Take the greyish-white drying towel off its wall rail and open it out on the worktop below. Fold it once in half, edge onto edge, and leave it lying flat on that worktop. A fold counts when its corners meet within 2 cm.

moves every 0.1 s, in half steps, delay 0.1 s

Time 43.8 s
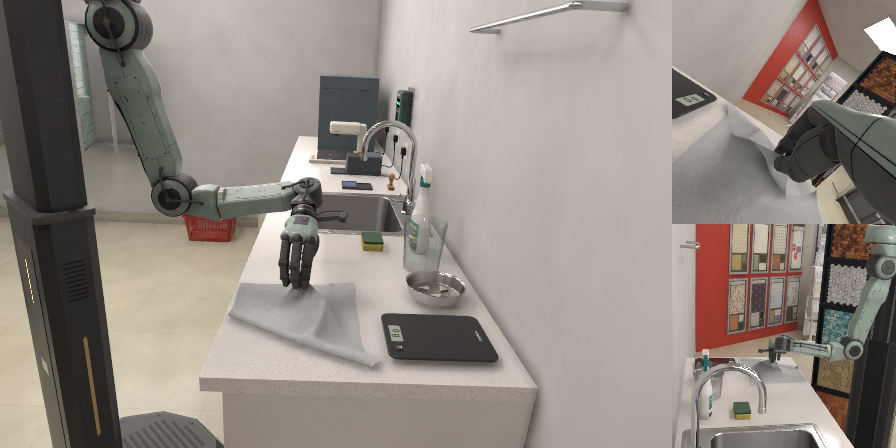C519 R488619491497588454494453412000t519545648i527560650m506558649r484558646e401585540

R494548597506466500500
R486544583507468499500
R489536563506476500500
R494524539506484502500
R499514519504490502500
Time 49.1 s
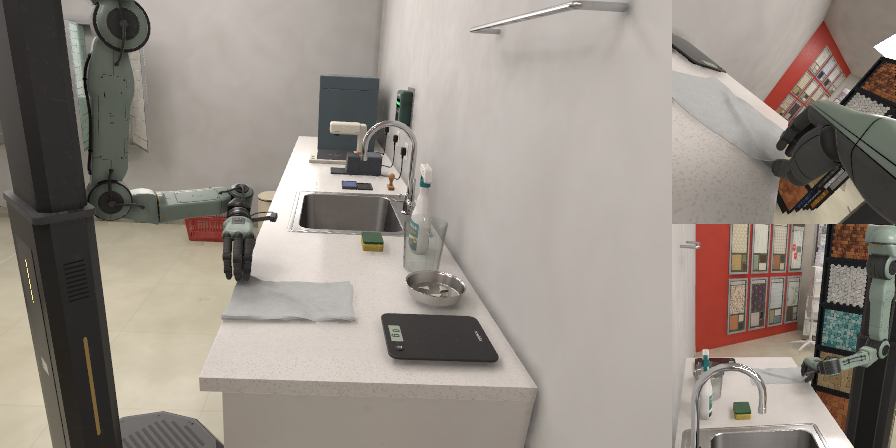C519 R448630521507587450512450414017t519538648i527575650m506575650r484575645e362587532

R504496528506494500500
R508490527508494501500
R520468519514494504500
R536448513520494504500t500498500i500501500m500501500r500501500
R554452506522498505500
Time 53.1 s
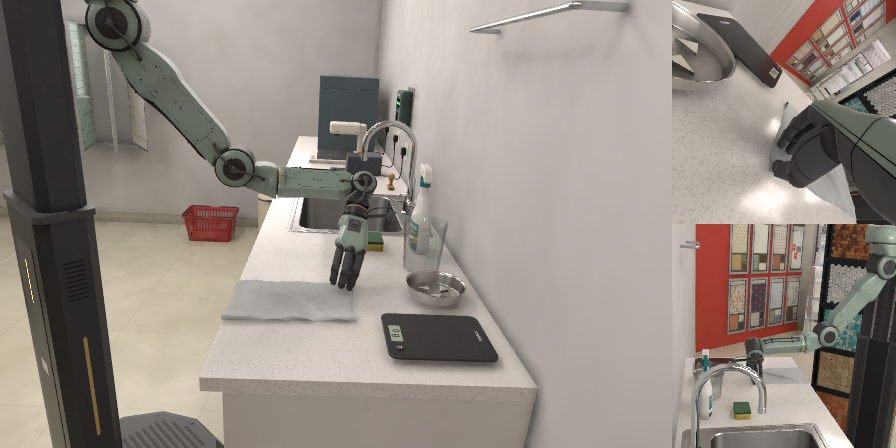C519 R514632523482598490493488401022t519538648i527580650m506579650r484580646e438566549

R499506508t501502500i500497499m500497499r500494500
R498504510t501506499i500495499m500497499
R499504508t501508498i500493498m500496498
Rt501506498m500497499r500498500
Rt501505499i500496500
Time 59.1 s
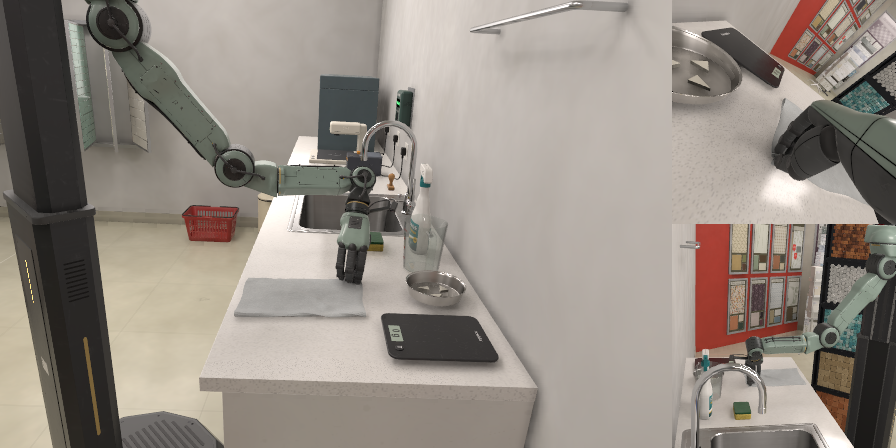C519 R519632529496600495486494401001t519547648i527567649m506568649r484566646e437567550

R500492500500500496500t500493501i500506501m500504501r500506500
R500488500500500496500t500497500i500502500m500502500r500502500
R500478500t500495500i500504500m500505500r500505500
R498470499t500499500i499500500m500501500r500501500
R496470498t500497500i500503500m500503500r500504500
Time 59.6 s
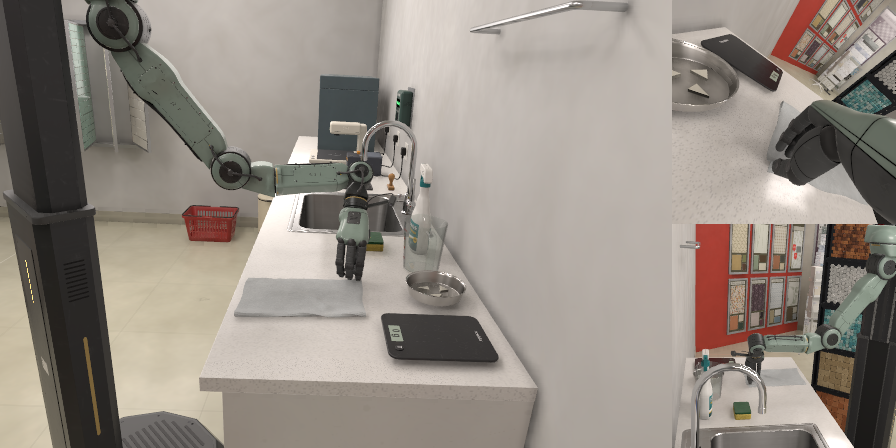C519 R520628529500600495486495401016t519539649i527573650m506574650r484574646e435568550

R497474501t500495500i500505500m500505500r500505500
R497484501
hold
hold
hold
R502500490t500499500i500501500m500501500r500501500
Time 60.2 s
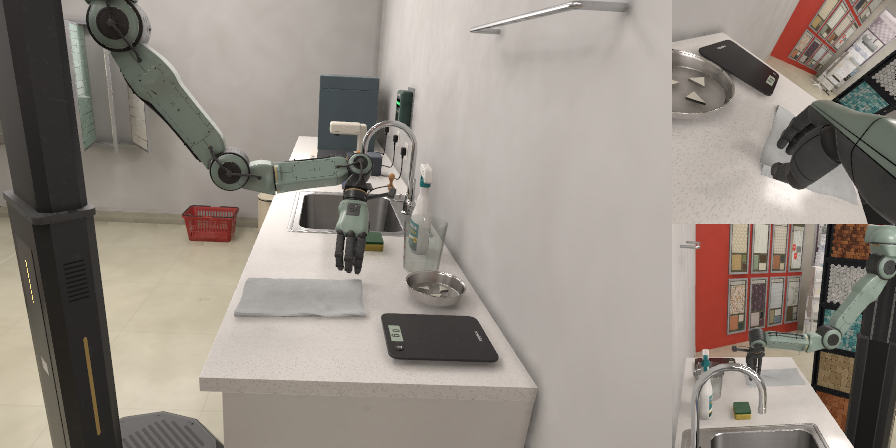C519 R519623529499600495486495401026t519534649i527578650m506579650r484579646e434569550

R500502478501500503500
R502506460501500507500t500497500i500503500m500503500r500503500
R503508442501500509500t500499500i500501500m500501500r500501500
R502508429502500510500t501496500i500504500m500504500r500504500
R502508423502500510500t501499500i500501500m500501500r500501500
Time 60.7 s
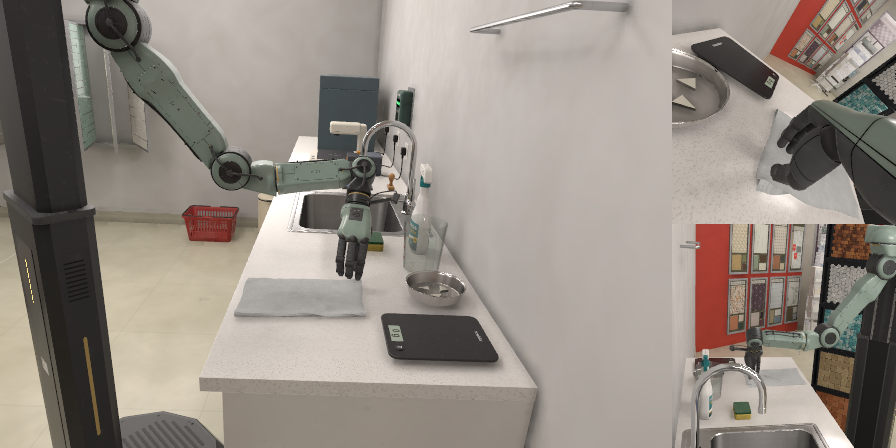C519 R519625521495600496486495401030t519532648i527581650m505581650r484582646e437568546

R503508427501500509500t500495500i500504500m500504500r500504500
R501506435501500509500t500499500i500501500m500501500r500501500
R502504453500500506500t500496500i500504500m500504500r500504500
R501504472t500495500i500505500m500505500r500505500
R500500489499500502500m500504500r500504500
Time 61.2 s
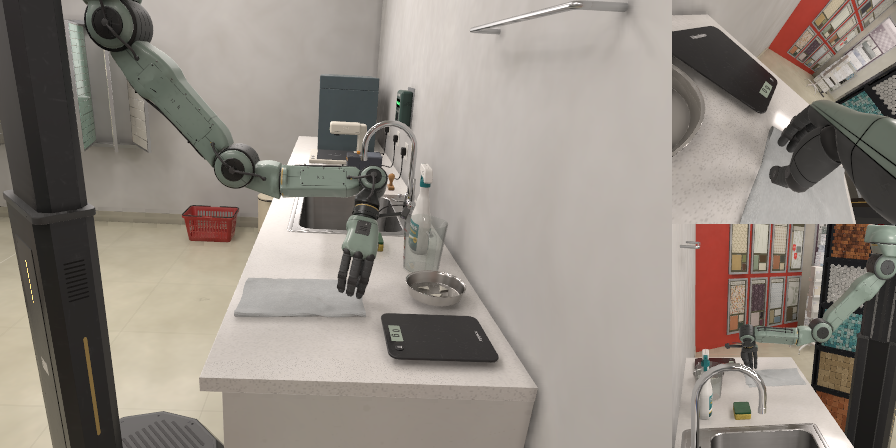C519 R519627503486599498486496401037t519528648i527584650m505585650r484585646e442564538

hold
Rt500499500
hold
R500500500501500498500t500499500i500501500m500501500r500501500
R497500497503494493500t500497500i500503500m500503500r500503500
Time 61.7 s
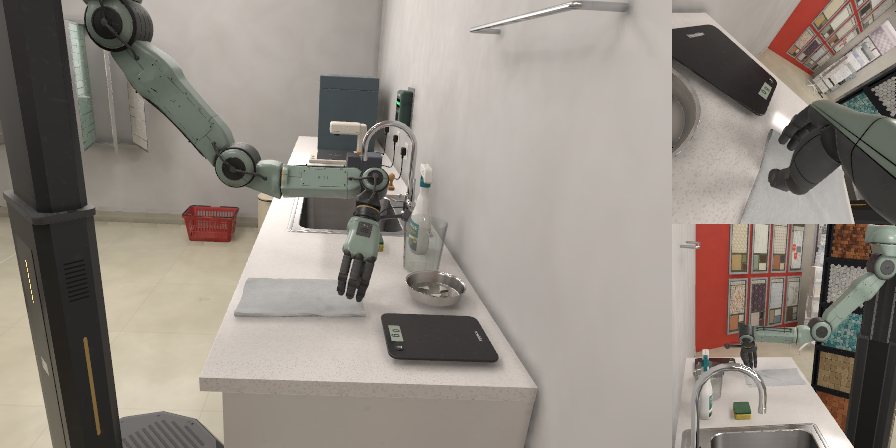C519 R519627501485599497486495401046t519523648i527589650m505588650r484589646e442563537

R494500493507488488500t500499500i500501500m500502500r500502500
R490500487510486482500t500496500i500504500m500504500r500504500
R490502483510484481500t500499500i500501500m500501500r500501500
R490508483508484482500t500496501i500504500m500504500r500504500
R492512488507488483500t500499501i500501500m500501500r500501500
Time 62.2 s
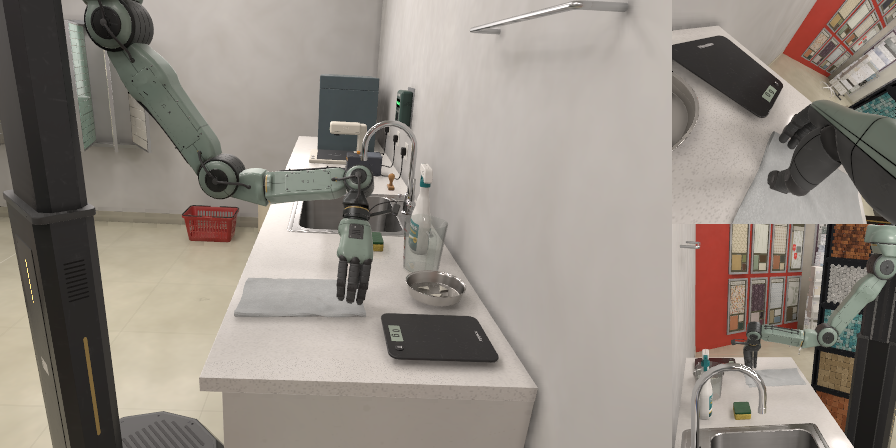C519 R518627499497600503497503400053t519520648i527592650m505592650r484593646e431572535

R495514496505494489500t501496500i500504500m500504500r500504500
R498514504502498496500t501495500i500505500m500505500r500505500
R501510509
R499504513t500497500
R496500516
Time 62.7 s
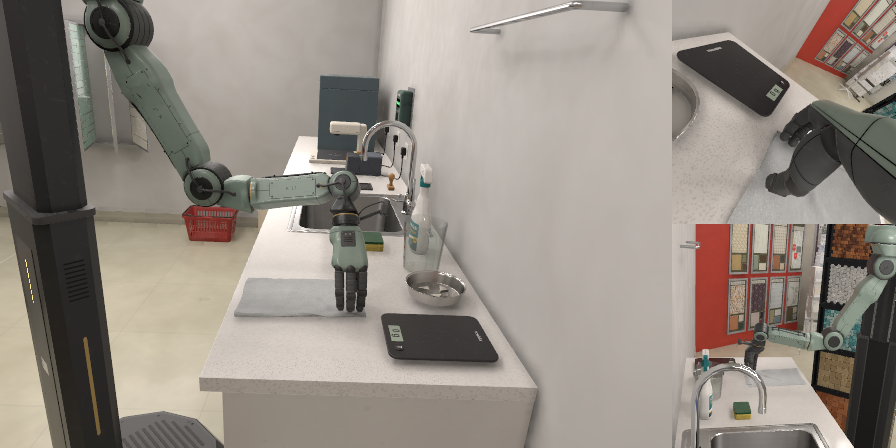C519 R518630499505600507503507400064t520515649i527598650m505598650r483599646e424576535

R496500516
R498500510
hold
hold
hold
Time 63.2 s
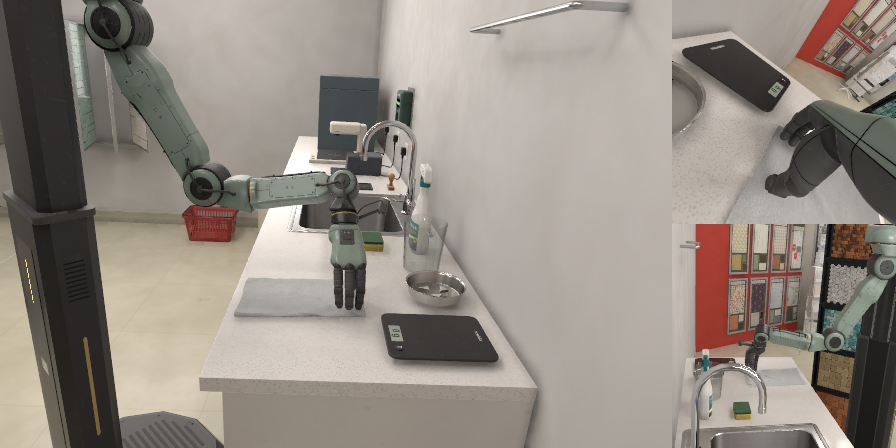C519 R517630502505600507503507400066t520514649i527599650m505599650r483599646e423576536

R494492504
R486482507
R475468513
R459460520499500502500t500502500i500498500m500498500r500498500
R438472524497498503500i500499500m500499500r500496500
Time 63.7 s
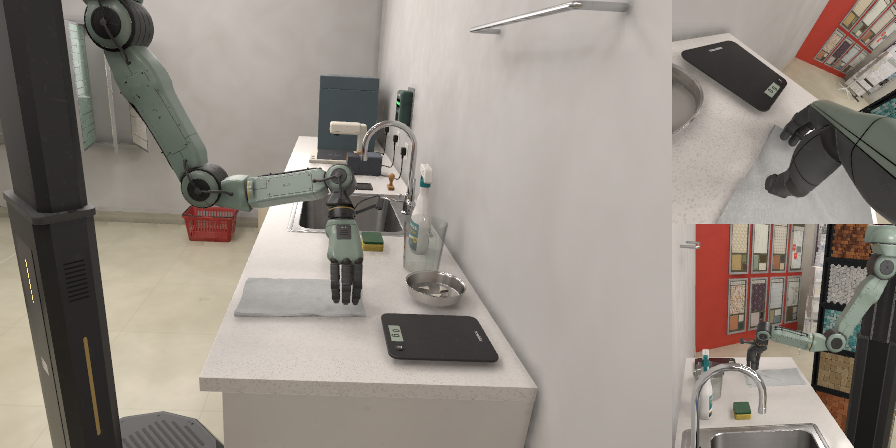C519 R514626503506600507503507400066t520514649i527599650m505599650r483599646e421577536

R419486527496498505500t500506500i500497500m500498500r500494500
R409498531493500506500t500501500i500499500m500498500r500499500
R406504532493500506500t500503500i500496500m500495500r500497500
R404506531493500506500t500504500i500495500m500494500r500495500
R405506529492500508500t500506500i500494500m500493500r500493500
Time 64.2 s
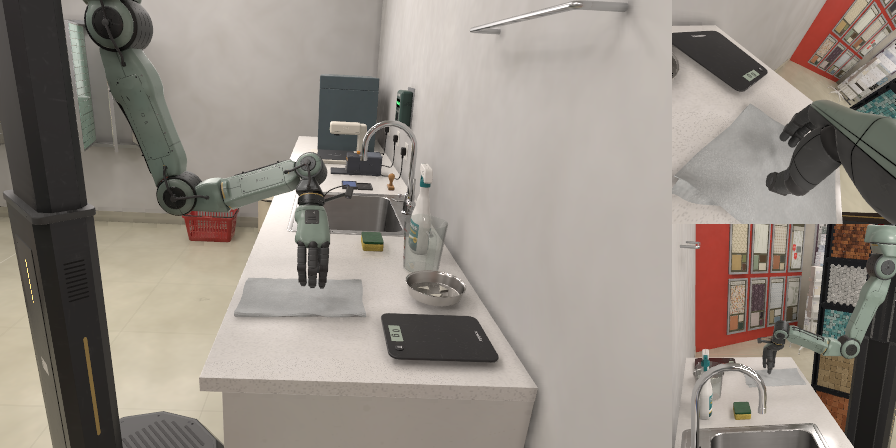C519 R493622511503600502504502400059t520517649i527596650m505595650r483595646e402585540

R405506529494498508500t500508500i500494500m500494500r500494500
R404506531495498507500t500505500i500494500m500494500r500494500
R404506531493500506500t500506500i500494500m500494500r500494500
R410506529493500506500t500505500i500493500m500494500r500494500
R422510526496500505500t500505500i500494500m500494500r500494500
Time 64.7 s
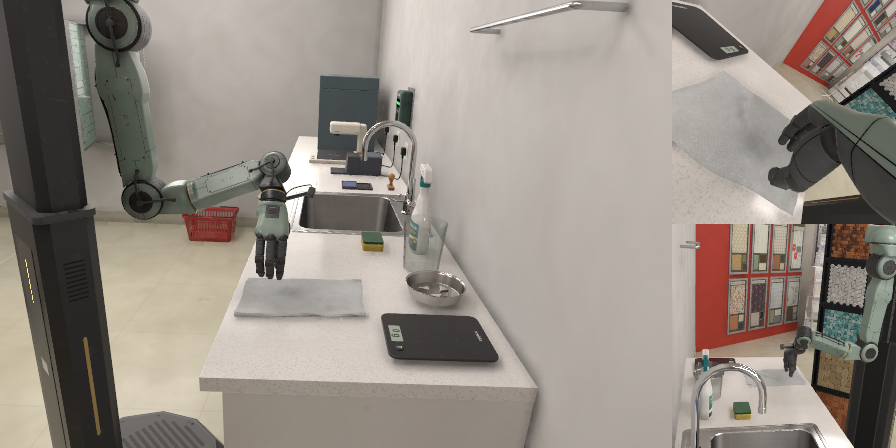C519 R467623519498600495505495400041t520526649i527586650m505585650r484585646e379588541

R434514522498500504500t499505500i500494500m500494500r500494500
R454514515t499505500i500494500m500494500
R475510509t500506500
R490506504t500504499i500497499m500498499
R497502501t501508498i500495499m500497499
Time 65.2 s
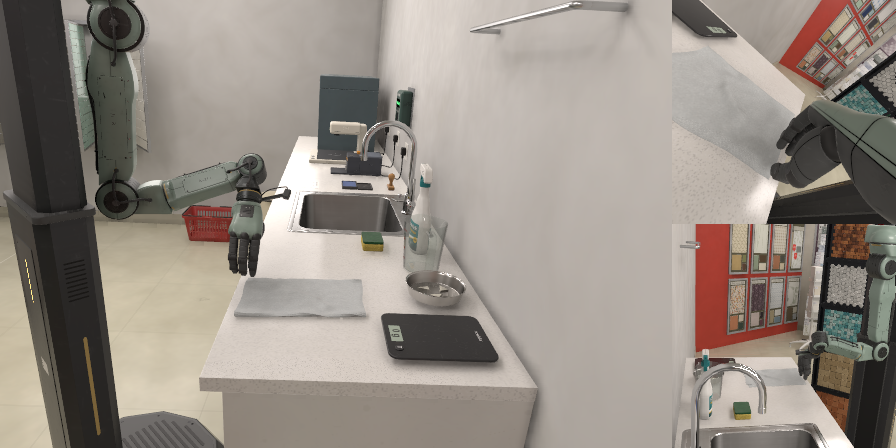C519 R451626524496600493505493400023t519534649i527577650m505576650r484577646e366588538

Rt500501500i500499500m500500499
Ri500501500m500501500
R500502500
R499510502
R497518501t500499500
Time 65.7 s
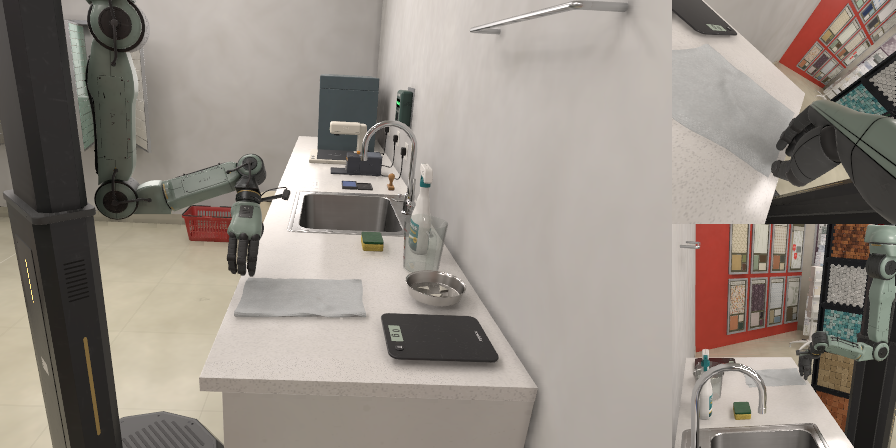C519 R451626524496600493505493400020t520537649i527575650m505576649r484577646e366588537

R497524501
R499526502t500500499
R499520502
R500514500t500502500m500499500r500497500
R500506496t500500501i500501500m500501500r500496500
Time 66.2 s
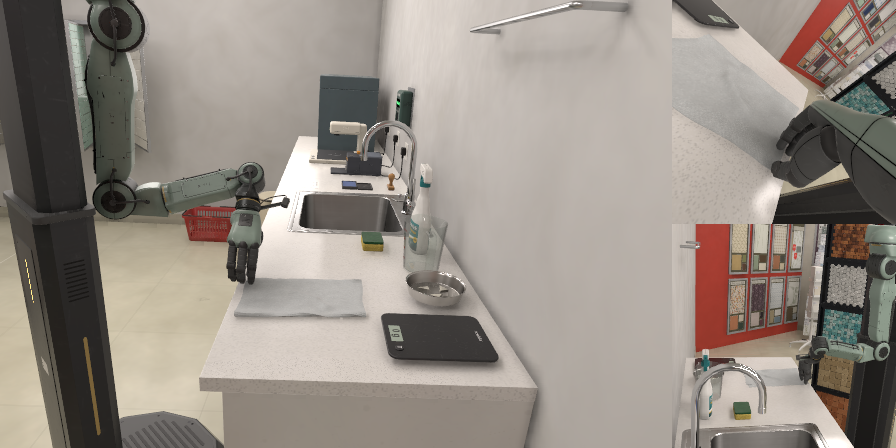C519 R450632524495600493505493400020t520537648i527576650m505576649r484577646e364588537

R499506493t501504500i500498500m500499500r500495500
R499506493499500502500t501510497i500495499m500498499
R499506493m500497499
R499506491t501511497i500495498m500497499r500498500
R499502493
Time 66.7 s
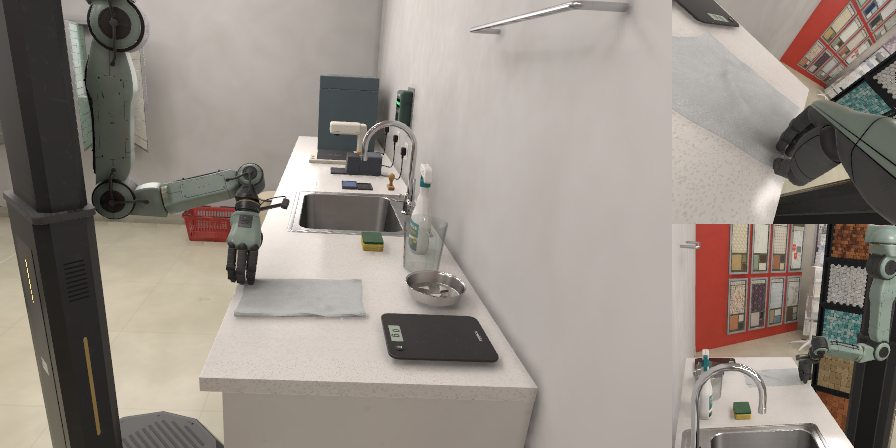C519 R450633523495600494505494400010t520544647i527572649m505574649r484571646e364587537

R500500496
R500500496i500499500m500499500
Rm500499500
R501500498t500501500r500499500
Ri500499500m500498500
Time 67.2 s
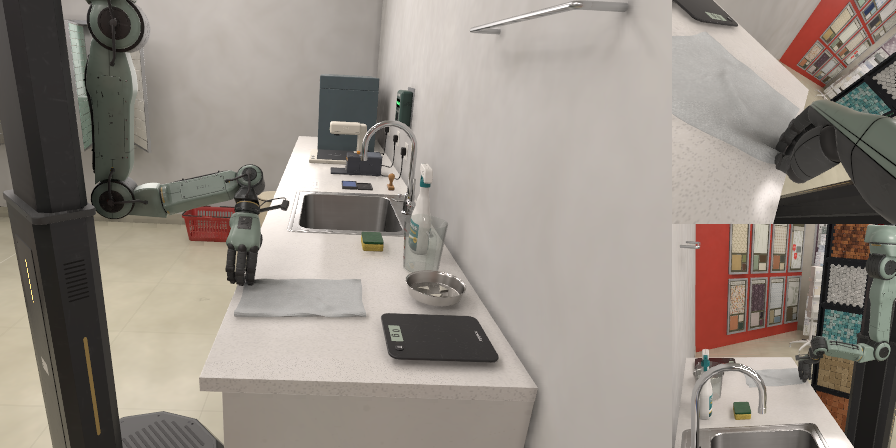C519 R450633522495600493505494400002t520549645i527569648m505572648r484570646e364587537

Rt500502500
Ri500498500r500499500
R500496500m500499500
R499490502t500503499i500497500m500499500r500498500
R499490502
R500494500m500499500
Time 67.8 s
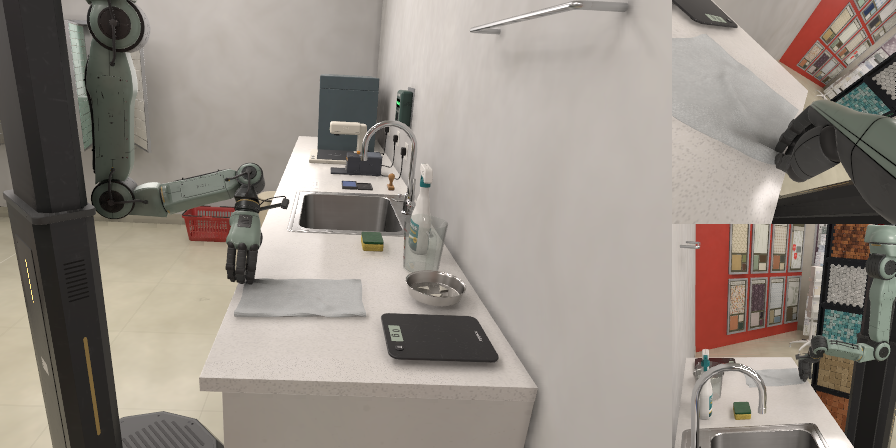C519 R450632522495600493505494400000t520550646i527568648m505569648r484568646e364587537

R500494500t500499500i500499500m500501500r500501500
R500488500t500494502i500503501m500503501r500505500
R503476499t499487502i500508501m500507501r500509500
R508464497498498499500t499491502i500505501m500503501r500505500
R518448494497494497500t500491502i500506501m500505501r500506500
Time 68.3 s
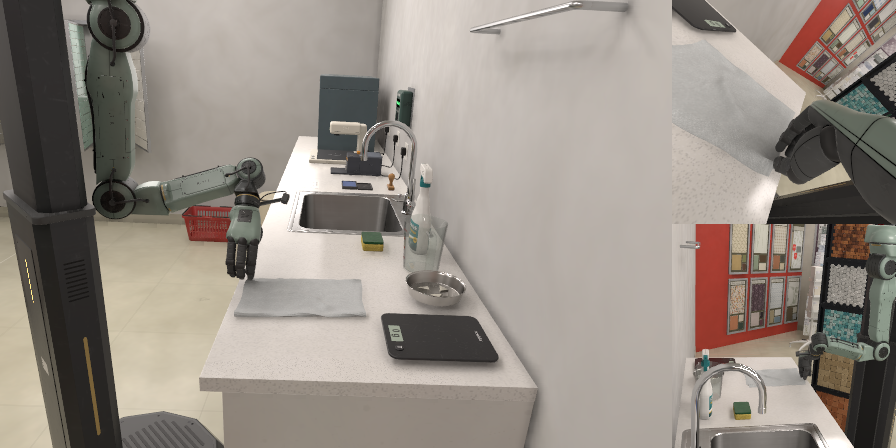C519 R451627522495600493505493400013t519541648i528573649m505574649r484573646e364588538

R529436493495492496500t500497501i500502501m500502501r500502500
R546434489493490495500t500495500i500505500m500505500r500505500
R557440487493490495500t500499500i500501500m499500500r500501500
R560454486495492496500t500497500i500503500m500503500r500503500
R553470488495494496500t500499500i500501500m500501500r500501500
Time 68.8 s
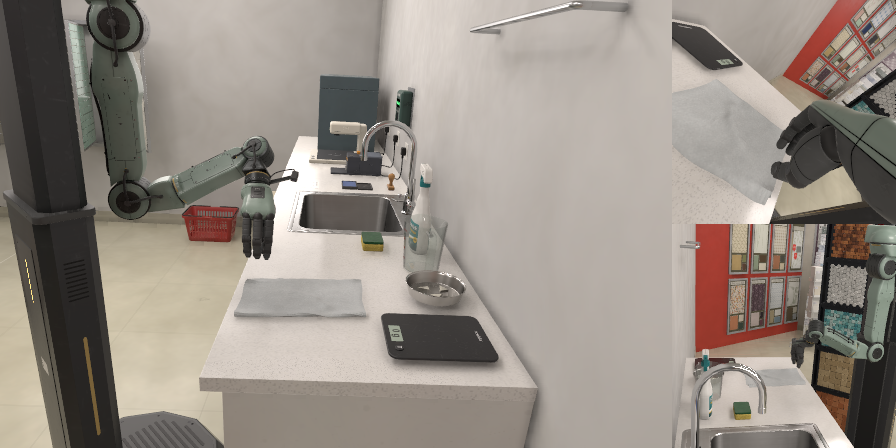C519 R462611519500599488513488402024t519535649i528578650m505577650r484578646e373588540

R537482490t500495500i500504500m500505500r500504500
R522492494t500493500i500507500m500507500r500507500
R510498498498498499500
R502500501
hold
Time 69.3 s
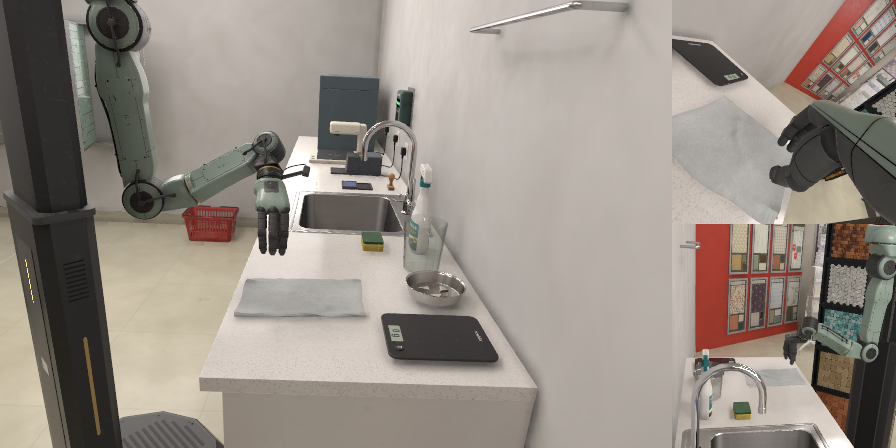C519 R470607517502599486516486402038t519528649i528585650m505585650r483586646e381588541

hold
R503490499498500499500
R505476498496500498500t500496500i500504500m500504500r500504500
R508456497492498499500t500492500i500507500m500507500r500507500
R510438496488496497500t500489500i500510500m500510500r500510500
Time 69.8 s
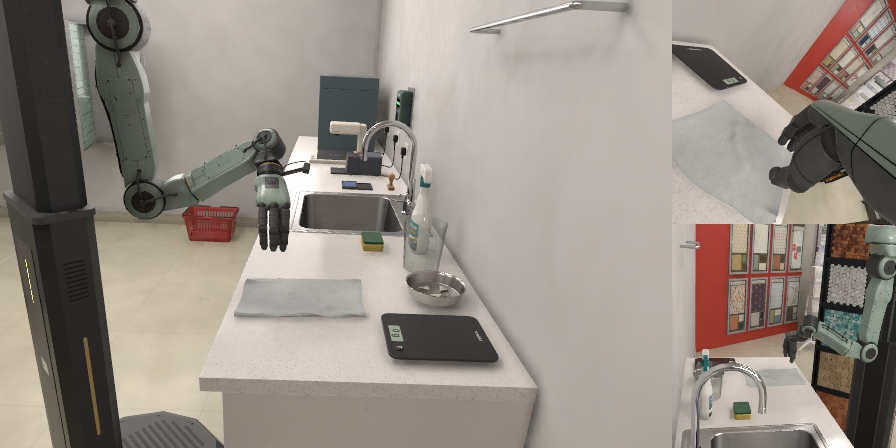C519 R470604516503599484516484403043t519525649i528588650m505588650r483588646e382588541

R516420494484494496500t500489500i500511500m500511500r500511500
R518414493484494497500t501489500i500511500m500511500r500511500
R518418494484494497500t501489500i500511500m500511500r500511500
R514430493486496498500t500488500i500511500m500511500r500511499
R509450495490498498500t500488500i500511500m500511500r500511499
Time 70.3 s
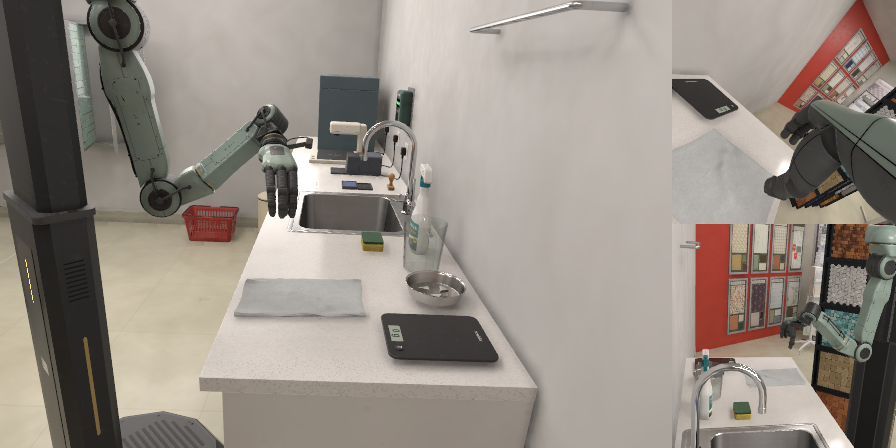C519 R475582514507595470520470407077t520508649i528605650m505605650r483605646e391587543

R505470498494498500500t500488500i500511500m500511500r500511500
R503488499t500489500i499510500m500511500r500510500
Rt500490499i499509499m500511500r501509500
R500500500t500492499i500507499m500509500r500508500
Rr500506500
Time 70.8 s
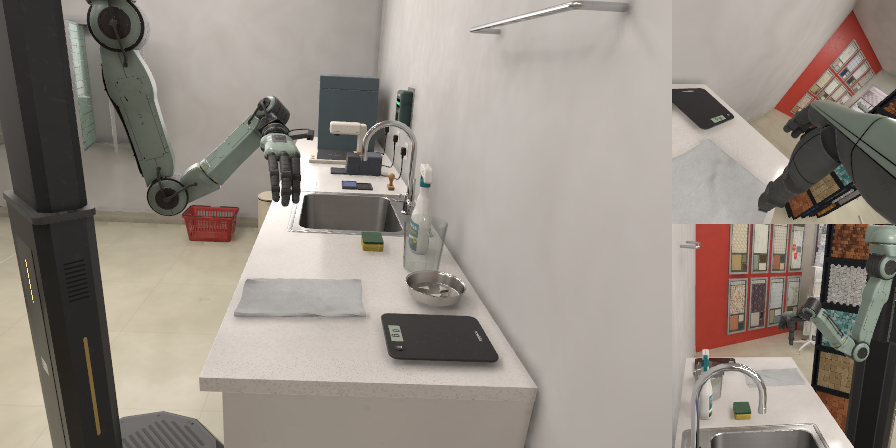C519 R476576513507594467521466408113t519490648i527622650m505622650r484622645e395586545

hold
Rt500499500
hold
hold
hold
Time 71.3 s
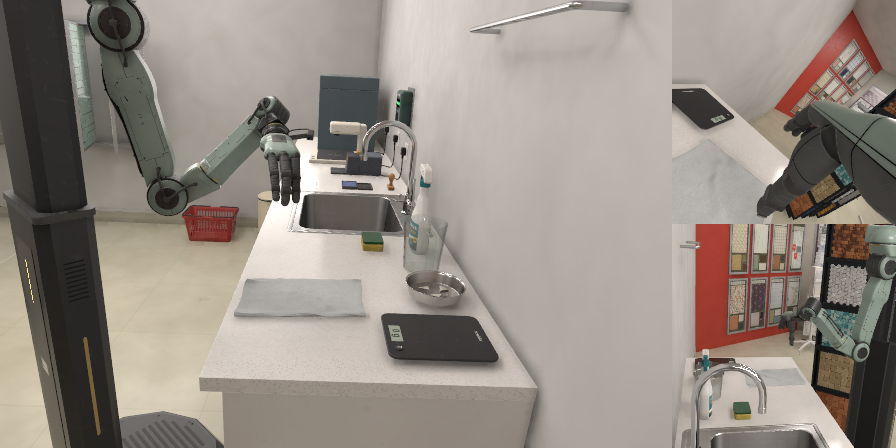C519 R476576513507594467521466408115t519487647i527623650m505626650r484626645e395586545

hold
hold
hold
hold
hold
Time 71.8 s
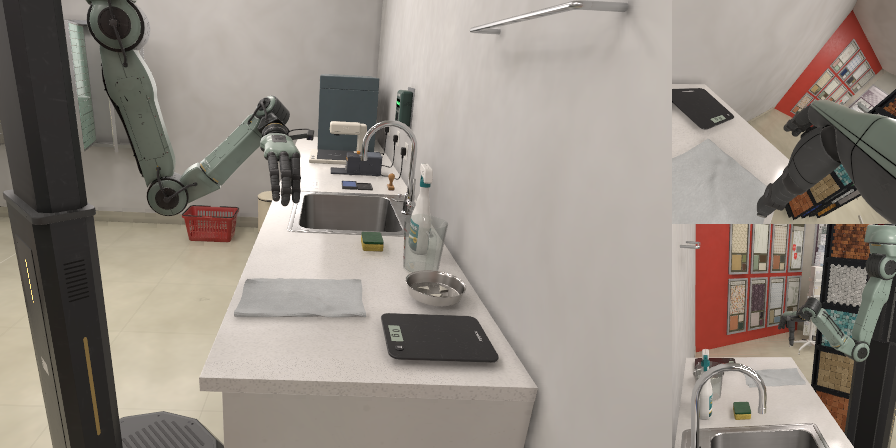C519 R476576513507594467521466408115t519487647i527623650m505626650r484626645e395586545

hold
hold
hold
hold
hold
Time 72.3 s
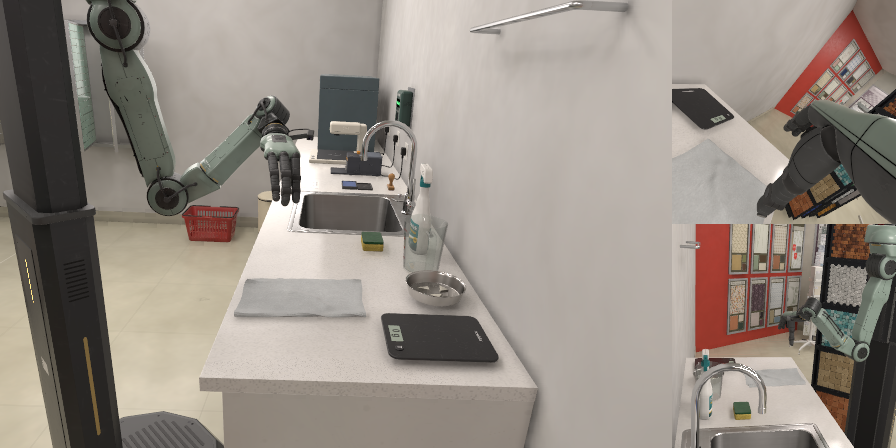C519 R476576513507594467521466408115t519487647i527623650m505626650r484626645e395586545

done
